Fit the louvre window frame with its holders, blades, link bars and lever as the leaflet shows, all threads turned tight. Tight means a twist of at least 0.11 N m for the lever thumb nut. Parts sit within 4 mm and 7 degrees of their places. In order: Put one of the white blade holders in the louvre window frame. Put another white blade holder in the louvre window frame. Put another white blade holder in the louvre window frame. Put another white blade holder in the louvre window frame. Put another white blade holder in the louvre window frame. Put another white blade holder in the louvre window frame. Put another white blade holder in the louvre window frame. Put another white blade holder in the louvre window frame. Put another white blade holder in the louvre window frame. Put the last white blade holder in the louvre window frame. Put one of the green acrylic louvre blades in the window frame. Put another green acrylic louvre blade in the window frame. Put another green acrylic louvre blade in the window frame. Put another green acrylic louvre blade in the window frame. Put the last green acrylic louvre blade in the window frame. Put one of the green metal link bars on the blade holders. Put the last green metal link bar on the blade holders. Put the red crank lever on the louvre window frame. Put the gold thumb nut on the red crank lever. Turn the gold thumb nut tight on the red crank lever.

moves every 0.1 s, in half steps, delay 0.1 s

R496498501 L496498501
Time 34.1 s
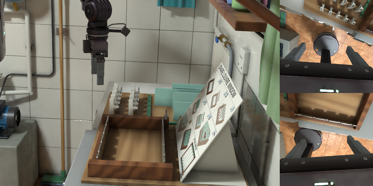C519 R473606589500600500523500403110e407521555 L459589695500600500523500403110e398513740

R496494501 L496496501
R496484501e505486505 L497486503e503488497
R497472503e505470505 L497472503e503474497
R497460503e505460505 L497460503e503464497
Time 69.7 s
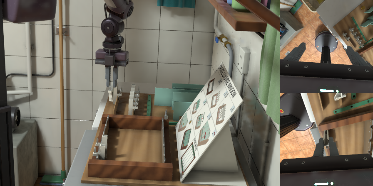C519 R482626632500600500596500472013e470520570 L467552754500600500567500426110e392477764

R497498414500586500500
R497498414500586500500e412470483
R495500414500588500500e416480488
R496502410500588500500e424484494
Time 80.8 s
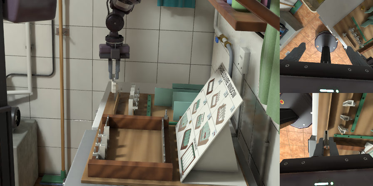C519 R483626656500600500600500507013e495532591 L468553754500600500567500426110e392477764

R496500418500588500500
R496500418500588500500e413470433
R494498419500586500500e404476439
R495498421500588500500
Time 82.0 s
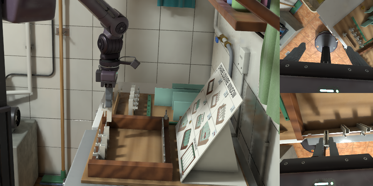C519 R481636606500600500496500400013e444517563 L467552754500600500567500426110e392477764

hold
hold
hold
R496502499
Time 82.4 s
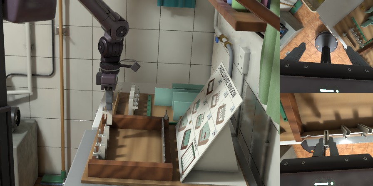C519 R481637606500600500497500400013e445518563 L468553754500600500567500426110e392477764

R498510499
R500520500e510516499
R498526501e515518500
R494528502
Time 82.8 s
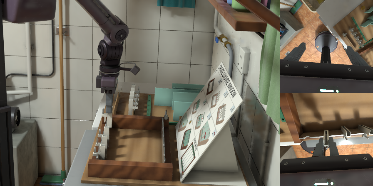C519 R482641606500600500497500400013e446520563 L468553754500600500567500426110e392477764

R492528500499502498500
R492528502
R496528499
R498526499
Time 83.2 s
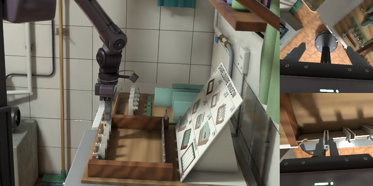C519 R481647606500600500496500400013e451522563 L467553754500600500567500426110e392477764

R498520501e531502508
R496512501e527498507
R496504501e518496505
Re514496505
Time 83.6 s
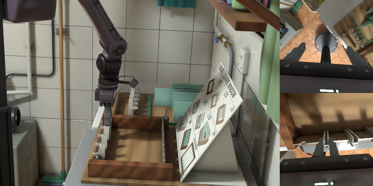C519 R481652606500600500496500400013e456523565 L468552754500600500567500426110e392477764

hold
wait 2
R498500499500500500517
hold
hold
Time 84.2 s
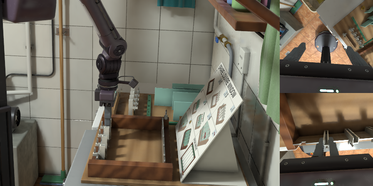C519 R481652606501600500496500400013e458522565 L467553754500600500567500426110e392477764

hold
hold
hold
R496490501
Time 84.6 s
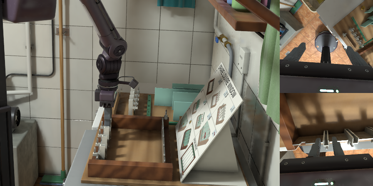C519 R481652606500600500496500400030e458522565 L468553754500600500567500426110e392477764

R496476501
R496458509500496500500
R497438526500490500500
R498440554501472502500
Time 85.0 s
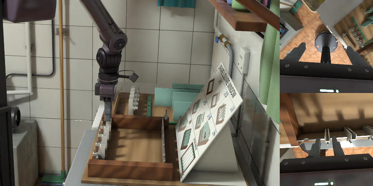C519 R481645608500600500498500400030e454520564 L468553754500600500567500426110e392477764

R498462584499446504500e558518515
R500482598499428504500e593538528
R500494591497418505500
R498498584497416505500
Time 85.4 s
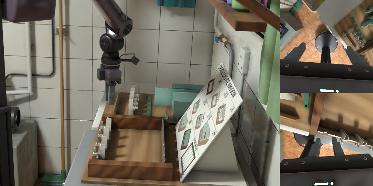C519 R481638626498600499541500409030e463523567 L467553754500600500567500426110e392477764

R497498580497416503500
R497498578497416503500
R497498578495416504500
R499498579494416502500
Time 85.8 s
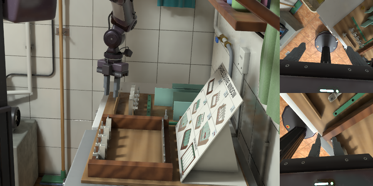C519 R481638643497600494588500453030e486530581 L468552754500600500567500426110e392477764

R501498581494416500500e577526607
R501498579494416500500
R501498579496416499500
R499498579496416499500
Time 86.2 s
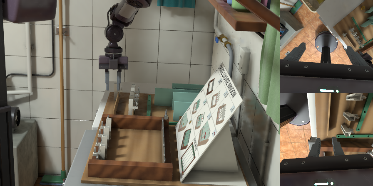C519 R482638661502599489599500517030e503536604 L468553754500600500567500426110e392477764

R500498581495416497500e531496620
R501498581495416495500e524484618
R504498582496416495500e511490601
R501498585496416495500e504498588
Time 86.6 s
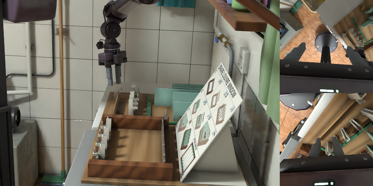C519 R483637679511599489568500573030e510536629 L467552754500600500567500426110e392476764

R500498589498416494500e498494584
R501500593499428496500
R499504596499446496500
R499508579501464498500
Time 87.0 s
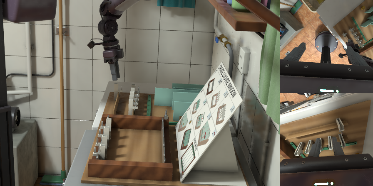C519 R484638700519598496516501599030e509535648 L467553754500600500567500426110e392476764

R499512550501484498500
R498510523502496499500
hold
hold
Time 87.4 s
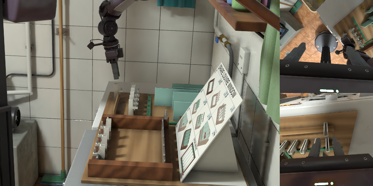C519 R484640710520598499504500600030e507537658 L467553755500600500567500426110e392476764

hold
hold
R498512499
R498524499
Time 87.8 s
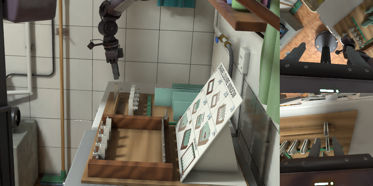C519 R484640709520598499505500600030e507537657 L467552754500600500567500426110e392476764

R498536499
R497544497
R498538499
R498522499
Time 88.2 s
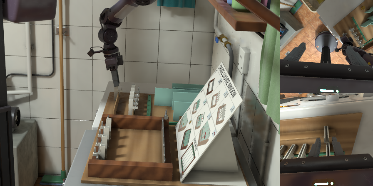C519 R484649709520598499505500600030e506541658 L467553754500600500567500426110e392476764

R498508499
R498502499
hold
R498498499500500500470
hold
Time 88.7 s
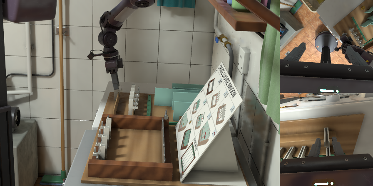C519 R484651709520598499505500600030e506543659 L467553754500600500567500426110e392476764

R498498501
hold
hold
hold
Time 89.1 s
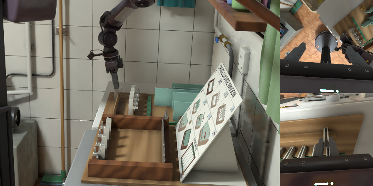C519 R484651709520598499505500600013e506543659 L467553754500600500567500426110e392476764

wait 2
R498486499
R498470499
R498446499e506468498
R496422495500506500500
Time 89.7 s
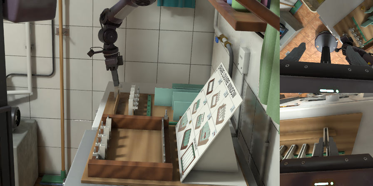C519 R484647709520598499505500600013e506542658 L467553754500600500567500426110e392476764

R498406471500526500500e510438483
R500408446499550498500e508412483 Le506504500
R499436428498570501500e504418478
R496468418498584501500e506460463
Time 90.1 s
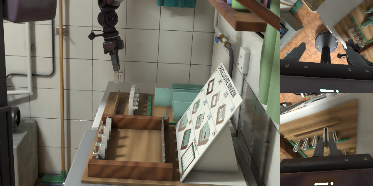C519 R484628701519598495531499595013e508527654 L467552754500600500567500426110e392477764

R497488416498590501500e508484452
R497498416498588501500e507484448
R496500418500588500500e506496432
R495500421500588500500e503510420
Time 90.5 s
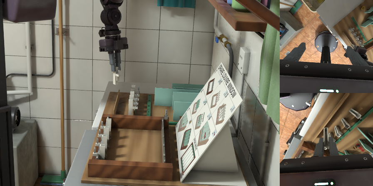C519 R484626683511598484583500555013e510520644 L468553754500600500567500426110e392477764

R494498419498588501500e498514409
R495498421500588500500e489514399
R493500423500588500500e480512391
R494498425500588500500e467522387
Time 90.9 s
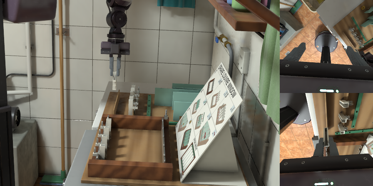C519 R483626665498598481599500490013e509523622 L468553754500600500567500426110e392477764

R494498425500586500500
R494500425500586500500
R494498425498588501500
R494500427498588501500
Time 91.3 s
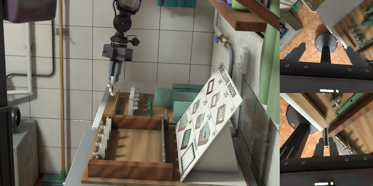C519 R482626649486598486571500430013e498528595 L468552754500600500567500426110e392477764

R496504424500586500500e398508402
R497508422500584500500e395488419 Le506498498
R499528421499570498500e412480443
R499546430499550498500e436486464
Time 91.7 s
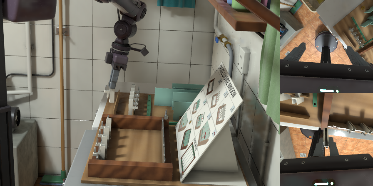C519 R482628631480598498514500401013e475530573 L467553754500600500567500426110e392476764

R499546459500526500500e475494486
R500534485500508500500e503502503
R500518500
hold
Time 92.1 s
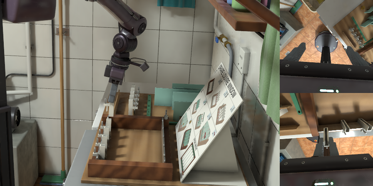C519 R482637623480598501496500400013e467528568 L468553754500600500567500426110e392477764

hold
hold
hold
R498498499
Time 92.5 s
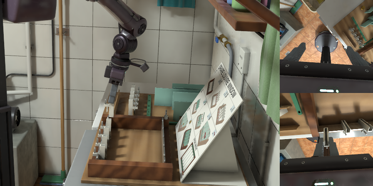C519 R482637624480598501496500400013e467528569 L467552754500600500567500426110e392477764

R498502499
R498506499499500498500
R496514499
R496522499
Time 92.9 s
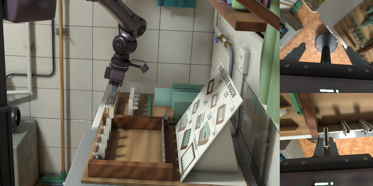C519 R482638624481598501496500400013e467528569 L468553754500600500567500426110e392477764

R496526501
R494528500
R494528500
R494530500
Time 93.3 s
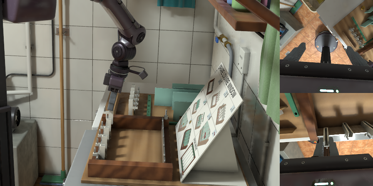C519 R482645623481598500497500400013e472528571 L468553754500600500567500426110e392477764

R496528499e532500518
R496522499e528496517
R496516501e522500513
R496510499e516502512
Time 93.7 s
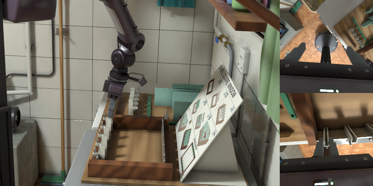C519 R481651624481598501496500400013e477528574 L468552754500600500567500426110e392477764

Re510500506
hold
hold
R498498501
hold
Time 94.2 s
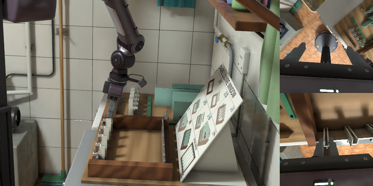C519 R481651624481598501496500400013e478528575 L467553754500600500567500426110e392477764

hold
hold
R498498499499500498517
hold
R496498499500500500500
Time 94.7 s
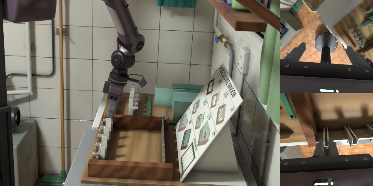C519 R481651624482598501496500400013e478528575 L468553754500600500567500426110e392477764

hold
hold
R498500501
R498498501
R498490501
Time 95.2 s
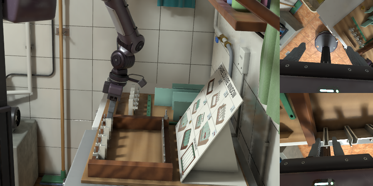C519 R481651623481598501496500400030e478528575 L468552754500600500567500426110e392477764

R496478501
R500458508
R507438519501500498500
R522444548500502492500
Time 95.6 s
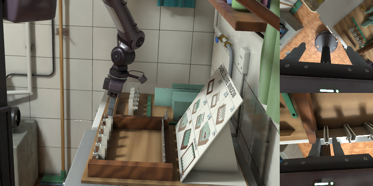C519 R482646624481598501496500400030e475527573 L468553754500600500567500426110e392477764

R541464580498502486500
R552482600500500484500
R555494603499500482500
R548502592500500484500
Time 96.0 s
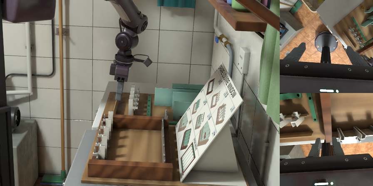C519 R490638639490600501496500400030e483529578 L467552754500600500567500426110e392477764

R538506579499500488500
R523508554500500492500
R510510528
R503508512
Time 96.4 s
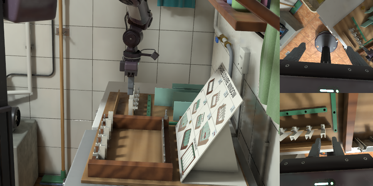C519 R500639657500600500496500400030e496533593 L468553755500600500567500426110e392477764

hold
hold
hold
R496510501e507500509
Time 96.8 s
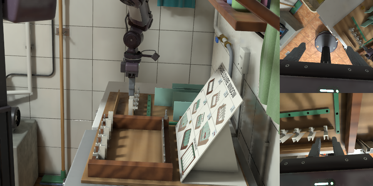C519 R500641658500600500496500400030e497534594 L467552754500600500567500426110e392477764

R496522501e511500518
R497536503
R498544501
R496538499
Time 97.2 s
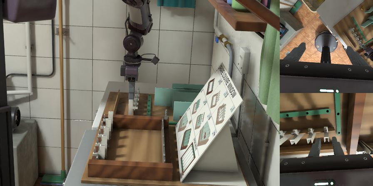C519 R500646659500600500495500400030e499534597 L467553754500600500567500426110e392477764

R498522499
R498508501
hold
hold
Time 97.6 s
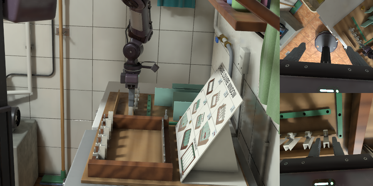C519 R500652659500600500496500400030e500536599 L468553754500600500567500426110e392477764

R498498499500500500470
hold
R498498501
hold
hold
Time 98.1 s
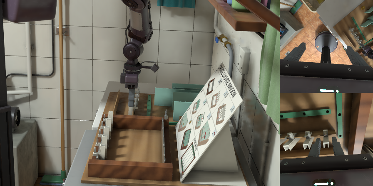C519 R500652659500600500496500400030e500536599 L468553754500600500567500426110e392477764

hold
hold
hold
R496486499
R496472499
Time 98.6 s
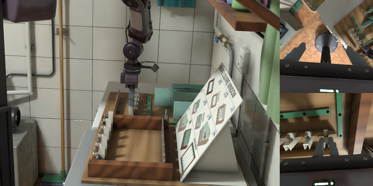C519 R500652659500600500496500400013e500536599 L468553754500600500567500426110e392477764

R498448501
R497424497
R501406481
R505404459
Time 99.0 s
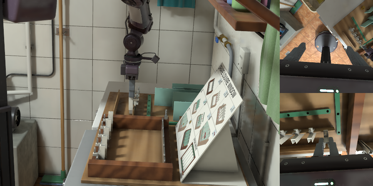C519 R500641658500600500496500400013e497533594 L468553754500600500567500426110e392477764

R514434423
R520468393
R525488379e407492426
R524496377e411496440
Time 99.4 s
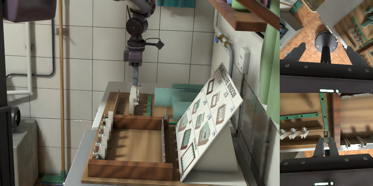C519 R504626643500600500496500400013e482529578 L467553754500600500567500426110e392477764

R525500381e421496453
R523500382e431492467
R523498382e442490477
R525498379e449490481
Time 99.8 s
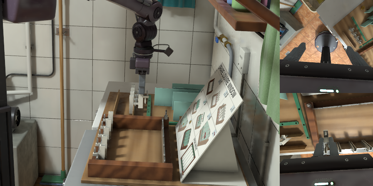C519 R510626616500600501496501400013e463527567 L468552754500600500567500426110e392477764

R525498379
R525498379
R525498379
R523498382e496496499
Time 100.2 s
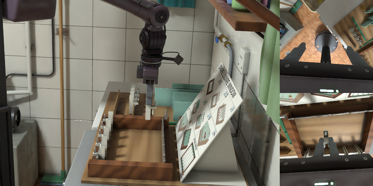C519 R516626589500600501496501400013e454525564 L467553754500600500567500426110e392476764

R523502382e511500503
R524508383e527500507
R521528403e541506512
R513548428e542516511
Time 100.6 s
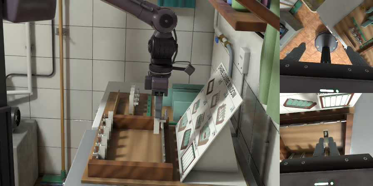C519 R522627562500600501496501400013e455524564 L468552754500600500567500426110e392476764

R506544461
R501532487
R498516499
hold
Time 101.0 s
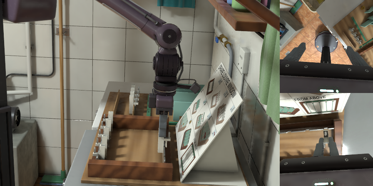C519 R524637552500600500496500400013e462527566 L468553754500600500567500426110e392477764

R494498502
hold
hold
hold
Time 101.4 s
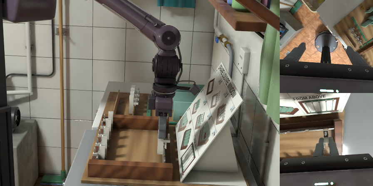C519 R524637552500600500496500400013e462527566 L467553754500600500567500426110e392477764

R498502501
R496508501501500502500
R496516501
R498524501
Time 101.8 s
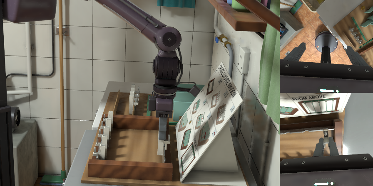C519 R524639552499600500496500400013e463527567 L468553754500600500567500426110e392477764

R500528500
R502528499
R500528500
R498528501
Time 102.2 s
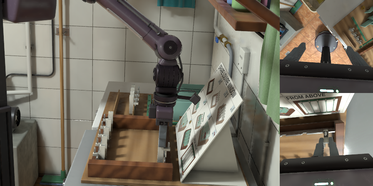C519 R524645552499600500496500400013e467529569 L468553754500600500567500426110e392477764

R498524501
R496518501
R496510499
R498504501
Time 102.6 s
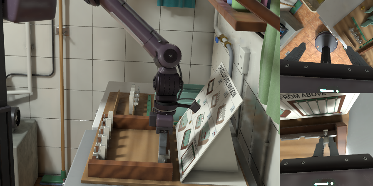C519 R525651552499600500496500400013e471531570 L468553754500600500567500426110e392477764

hold
hold
R496498499500500500517
hold
hold
